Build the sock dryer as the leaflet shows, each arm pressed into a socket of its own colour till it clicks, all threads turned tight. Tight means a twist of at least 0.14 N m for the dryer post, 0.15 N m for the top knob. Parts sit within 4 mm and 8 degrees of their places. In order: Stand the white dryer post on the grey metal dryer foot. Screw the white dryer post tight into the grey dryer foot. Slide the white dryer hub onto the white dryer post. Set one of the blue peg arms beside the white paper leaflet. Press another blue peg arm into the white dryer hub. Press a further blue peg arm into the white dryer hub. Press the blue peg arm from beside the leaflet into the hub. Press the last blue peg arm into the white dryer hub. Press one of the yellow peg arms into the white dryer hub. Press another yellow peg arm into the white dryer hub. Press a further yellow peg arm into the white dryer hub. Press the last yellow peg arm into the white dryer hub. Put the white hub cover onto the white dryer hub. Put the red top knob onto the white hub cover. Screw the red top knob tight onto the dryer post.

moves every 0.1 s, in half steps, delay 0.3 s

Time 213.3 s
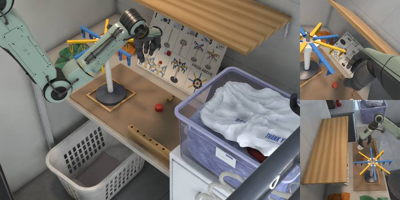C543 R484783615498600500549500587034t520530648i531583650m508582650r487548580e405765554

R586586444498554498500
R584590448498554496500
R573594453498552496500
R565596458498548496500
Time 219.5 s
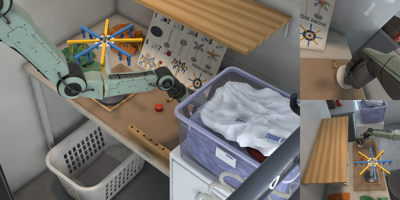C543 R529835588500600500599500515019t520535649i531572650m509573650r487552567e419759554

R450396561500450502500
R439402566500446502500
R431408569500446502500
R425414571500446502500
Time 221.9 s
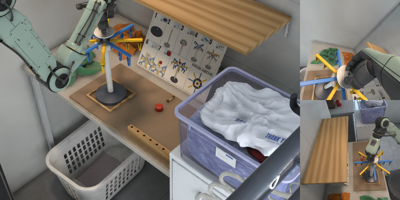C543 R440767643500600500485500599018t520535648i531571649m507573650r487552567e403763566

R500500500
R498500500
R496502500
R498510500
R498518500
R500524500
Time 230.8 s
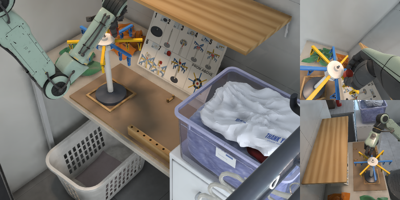C543 R448764639504599513481488597027t520533648i530579650m507580650r487552568e403764559

R490518503
R498518500
R500514500
Rt500518495
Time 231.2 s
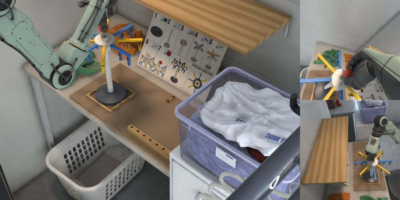C543 R440764644501600500476501597027t520533648i530579650m507580650r487552568e405762569

hold
R500500500
hold
R500500498
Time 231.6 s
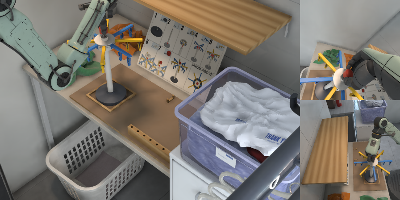C543 R440767644500600500476500597027t519533648i530579650m507580650r487552568e404762567

R500500496502500500500
R500504496
R500514496502500498500
R500520498
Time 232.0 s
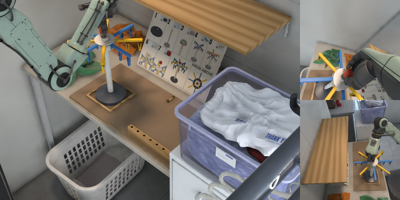C543 R440767644500600500476500597027t519533648i530579650m507580650r487552568e404762567

R500516498
R500510500
hold
hold
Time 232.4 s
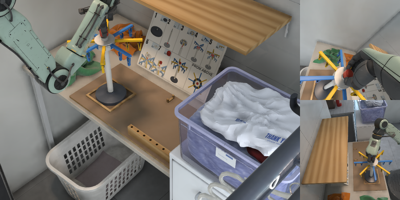C543 R440770643501600502476499597027t519533648i530579650m507580650r487552568e402763565

R500500500500514500500
R500500500500532500500
R500500500500554500500
R500500500500572500500
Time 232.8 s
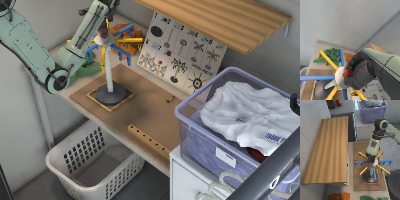C543 R440771643501600501480499598027t519533648i530579650m507580650r487552568e401764564

R500500500500580500500
R502500500500580500500
R502500500500578500500
R502500500500578500500
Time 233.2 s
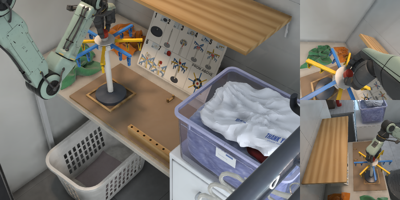C543 R439771643501600501523499597027t519533648i530579650m507580650r487552568e395766560

R502500500498578500500
R502500500498580500500
R502500500500580500500
R502498500500574502500t500514497i499493498m500492497
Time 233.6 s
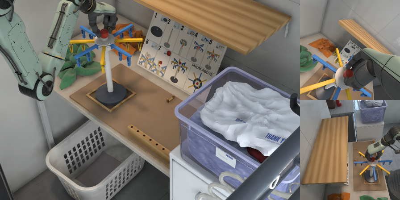C543 R439771643500600500574499567027t519533648i530579650m507580650r487552568e388767559

R502498500500556500500t500505499i500498499m500497499
R502498498498536500500t500499500i500501500m500501500
R500498498498516500500
R502498498500504500500i500501500m500501500
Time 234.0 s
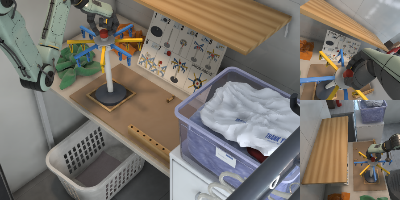C543 R440771644500600501599500516028t519533649i530579650m507580650r487552568e388765568

Rt500500499i500501500m500501500
Rt500498500i500503500m500503500
R500500500t500496500i500505500m500504500r500499503
Rt500496500r500499506
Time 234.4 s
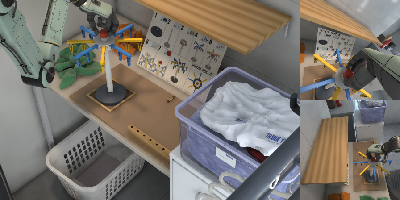C543 R440770644500600500600500505032t519530649i531581650m508582650r487552568e388764572

R500500500500496500500r500499506
R500500500500482500500t500499500r500499507
R500500500500464500500r500499506
R500500498500440500500r500498505
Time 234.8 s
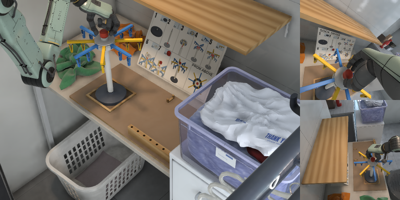C543 R440770644500600500600500505040t519527649i531585650m508585650r487551572e388764572

R500500498500422500500
R500500498502416500500
R500500500502416500500
R500500500502416500500
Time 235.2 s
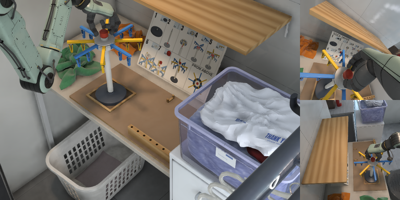C543 R440771644500600499592500539041t519526649i531586650m508586650r487549579e388765566

R500500500502418500500t500501500m501499499
R500500500500418502500t500504500i500497500m501495499
R500500500500416502500t500505500i500496500m500495500
R502500500502414502500
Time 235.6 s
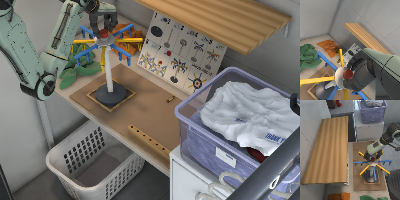C543 R440771643500600500550500587040t519526649i531586650m508586650r487548579e390767560

R502500500500412502500t500504500i500496500m500496500
R502498500500422502500t500499500i500496500m500495500
R502498502500446502500i500496500m501500500
R500500500500478500500i500496500m500501500
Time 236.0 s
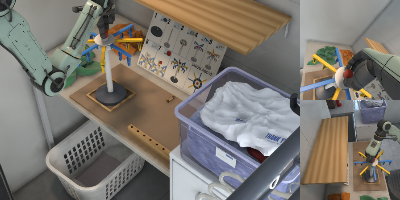C543 R440771643500600500488500599032t519530649i531582650m508581650r487548579e398765563

R498500498500514500500t500507499i500499500m500498499
R498498498500548500500t501514497i499497499m499494498r500500497
R500500498500574500500t502517496i499495498m500492497r500500496
R500500500500586500500t502514497m500493498
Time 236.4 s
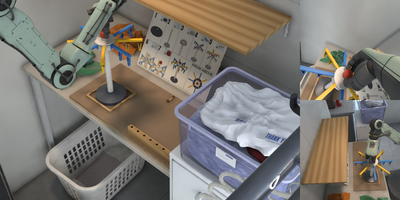C543 R440771644500600500458500591032t520528649i531579650m508580650r487548579e406761569

R498500502500586500500t502515497i499493498m500492498r500500497
R498500502500584500500t502517496i499492498m499491497r500500497
R500498500500584498500t503519495i499492498r500500497
R500500500500584498500r500501497
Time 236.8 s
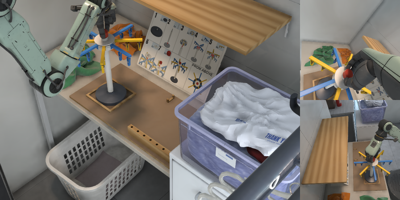C543 R440771643499600500513500599028t519532648i531579650m508579650r487548576e397765562

R498500502500582498500r500501497
R500498502500584498500i498491498r500501497
R500500502500586500500
R500500502498584500500t501513497i499493499m500493498r500501498
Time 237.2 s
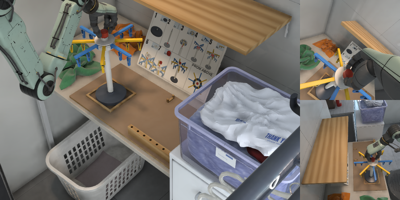C543 R440771643499600500569500572027t520532648i531579650m507578650r487549572e389767560

R500498502498566500500t500505499i500498499m500498499r500500501
R500498502498542500500t500499500i501500500m500501500
R500498500498520500500i500501500
Rt501500500i500501500m500501500
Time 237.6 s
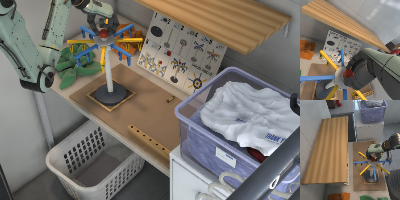C543 R440771643500600500598500519028t520532648i531579650m507578650r487550569e388765567

R500500500500502500500t501500500i500502500m500501500
Rt501498500i500503500m500503500
Rt501496500i500504500m500504500
hold
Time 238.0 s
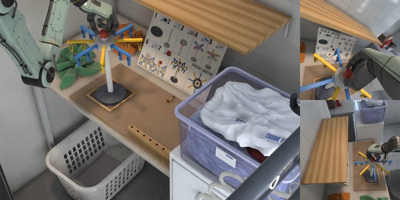C543 R440771643500600500600500505032t519530649i531581650m507580650r487550571e388764572

Rt500498500m500503500r500499504
R500500498500496500500r500499506
R500500498500482500500m501501500r500499507
R500500500500464500500i500501500r500500505
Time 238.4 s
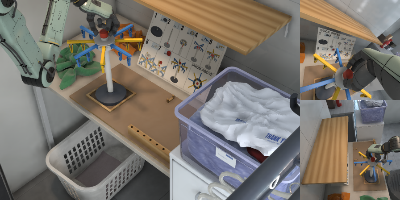C543 R440771644500600500600500505039t520526649i531585650m507584650r487550571e388764572

R500500500500440500500r500500503
R500500500500422500500
R500500498502416500500r500500501
R500500498502416500500
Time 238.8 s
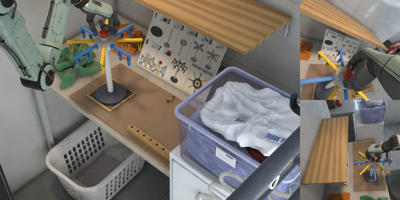C543 R440771644500600500597501525040t520526649i531585650m508585650r487548578e388765569

R500498500502416500500
R500498502502418500500t500501500i500499500m500499500
R500500500502418502500t500504500i500496500m500495500
R500500500500416502500t500505500i500495500
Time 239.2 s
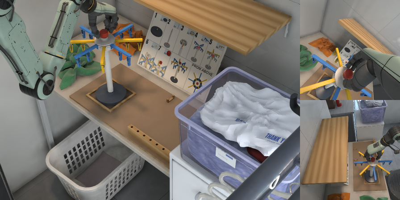C543 R440771643500600499563501578040t520526649i531586650m508585650r487548579e389767560

R502500500500414500500i499495500m500494500
R502500500500412502500t499504500i499495500m500494500
R502500500500422502500t499499500i500495500m500499500
R502500500500446502500i500495500
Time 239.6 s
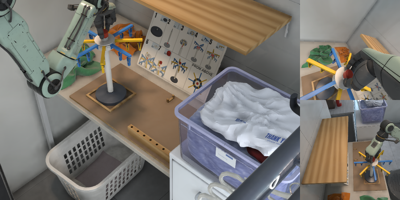C543 R439771644501600500504500600033t520529649i531582650m508581650r487548580e396765562

R500500500500478502500t500505499i500499500m500497499
R500500498500514502500t501514497i499496498m499493497r500500497
R500498498500548500500t501520496i499494498m499491497r500500496
R498500498500574500500t501515497i499494498m500493498
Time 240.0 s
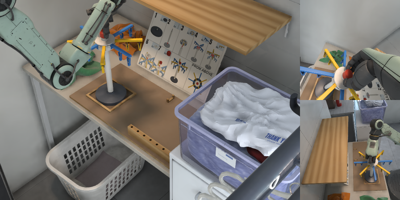C543 R440771644500600500457500590031t520528649i531578650m508579650r487548580e406761568

R498498500500586500500t501515496i499493498m500492497r500500497
R498498500500588500500t502517496i499491498m500491497r500500497
R500500502500584498500t502519495m500490496r500500497
R500498500500582498500i498491497r500500497
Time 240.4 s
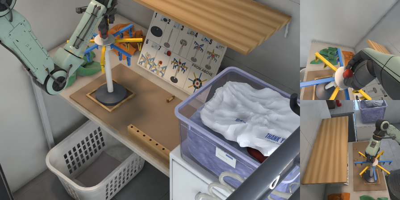C543 R440771643499600500497500600028t519531649i531579650m508578650r487549576e400764564

R498498500500582498500t503519495r500501497
R498498500498582500500r500501497
R500498502498582500500
R500498502500584498500r500501497
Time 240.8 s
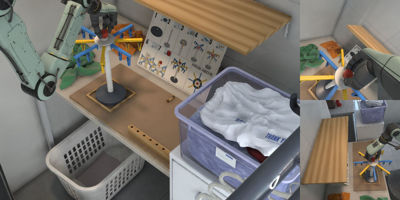C543 R440771643499600500557500582027t519531649i531578650m508578650r487549572e391767559

R498498502498584498500t502515496i499493498m499492497r500501498
R498498502498568500500t501506499i500497499m500497499r500501500
R500498502498546500500t500499500i500501500m500501500r500499502
R500498500500524500500
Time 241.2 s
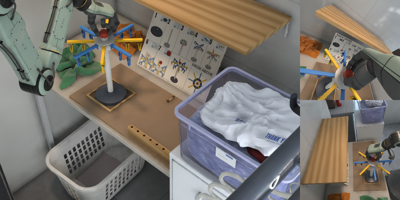C543 R440771643500600501595500532027t520532649i531578650m508578650r487550569e388766564

Rt500499500i500501500m500501500
R498498500498500500500i500501500m500501500
Rt501498500i500503500m500502500
Rt501496500i500505500m500507500r500500502
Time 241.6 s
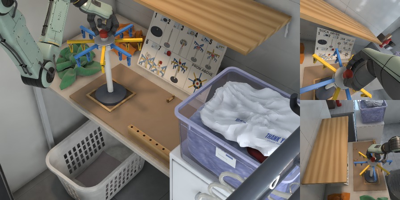C543 R440771643500600501600500503031t519529649i531580650m508579650r487549570e388764571

Rt500496500m500507499r500499506
Rt500499500m500505500r500499507
R500500500500498500500m500501500r500499506
R500500500500484500500m500499500r500500504
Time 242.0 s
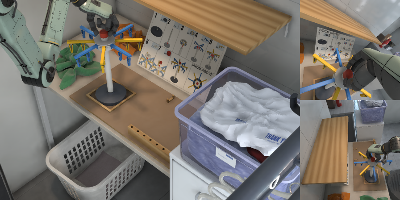C543 R440771644500600500600500503038t520527649i531584650m508584650r487549571e388764572

R500502500500466500500
R502502498500442500500
R500500498500424500500r500500501
R500498498502418502500
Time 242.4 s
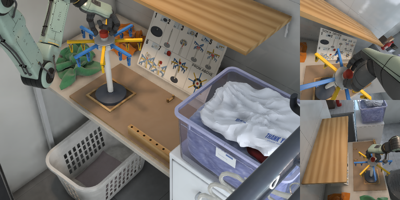C543 R440771644500600500599500512040t520527649i531585650m508586650r487548578e388764571

R500498500502420502500
R500500500502420500500
R500500500502418500500
R500500500502418500500t499503500i500497500m500497500
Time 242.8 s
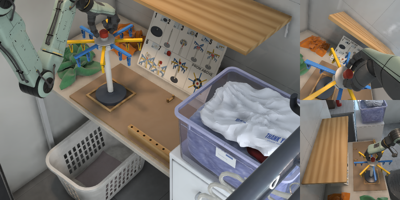C543 R440771643499600499577501563040t520527649i531585650m508586650r487548580e388766562

R502500500502418502500t499505500i500496500m500495500
R502500500500416502500i500496500
R502498500500412500500t500505500i500496500m500495500
R502498500500416502500t500499500i500496500m500495500
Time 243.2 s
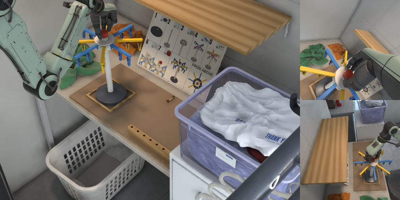C543 R439771644500600500526500597037t520528649i531584650m508585650r487548580e392766560

R502498500500436502500i500496500
R502500500500466502500i500495500m500501500
R498500500500504502500t500507499i499499500m500499500
R498498500500538500500t501515497i499496499m500496498r500501497
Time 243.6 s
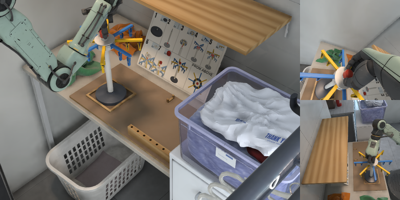C543 R440771643500600500464500593031t520529649i531579650m508579650r487548580e403763567

R498500498500568500500t502519495i499494498m500492497r500500496
R498500500500586500500t502517496
R498498500500588500500t502517496i499492498r500500497
R498498500500584498500t502519495i498491497m499491497r500500497
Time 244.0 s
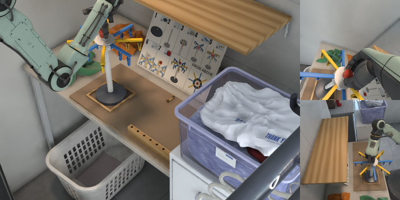C543 R440771644500600500475500597029t519531649i531579650m508579650r487549578e404762567

R500498502500584498500t503519495r500500497
R500498502500584498500r500500497
R498498500500582500500r500501497
R500498500500580500500
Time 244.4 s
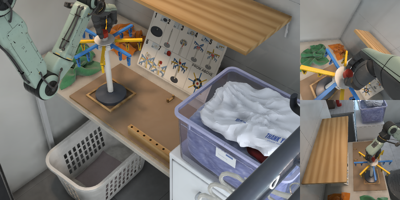C543 R440771643499600500539500592027t519532648i531578650m508578649r487549574e393766560

R500498502498582498500m500492497r500501497
R498498502498588498500t502518496i499492498
R498498502500576498500t501509498i500496499m500496499r500500499
R500498502500552500500t499500500i499500500m499500500r500500502
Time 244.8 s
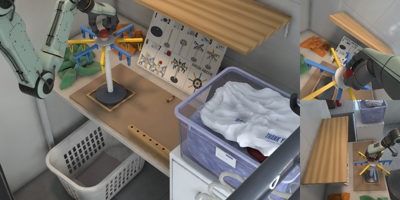C543 R440771643499600500585501552027t520532648i530578650m508578649r487549571e388767561

R500498500498530500500t500499500i500501500m500501500
hold
R500498500t501500500i500501500m500501500
Rt501499500i500501500m500501500
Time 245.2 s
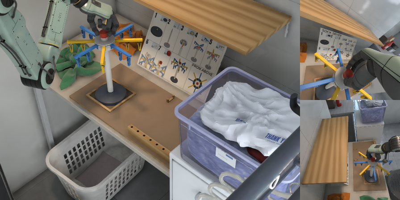C543 R440771644500600501600500506029t519530649i530579650m507579650r487550570e388764570

Rt501496500i500505500m500505500r500499501
Rt501495500i500505500m500506500r500499504
Rt500497500r500499506
Rm501502500r500499506
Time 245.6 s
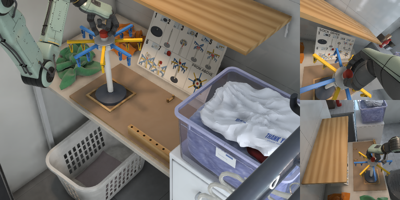C543 R440771643500600500600500503033t519529649i530581650m507581650r487550571e388764572

R500500500500488500500t500501500r500500504
R500500500500472500500r500500503
R500500498500450500500
R500500498502428502500
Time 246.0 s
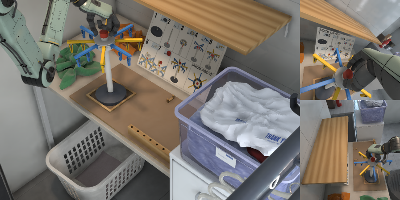C543 R440771644500600500600500505041t520526649i530586650m508586650r487548577e388764572

R500500498502420502500
R500500500502420500500
R500500500502418500500
R500500500502418500500
